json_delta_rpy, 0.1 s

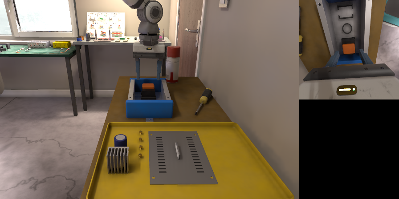R 509 494 85, -1 -1 -100, -94 -35 1, 64. Camera 754 -218 332, -29 86 -41, 95 32 2

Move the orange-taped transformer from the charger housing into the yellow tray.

{"arm": {"position": {"x": 0.3, "y": -0.9, "z": -6.3}}}
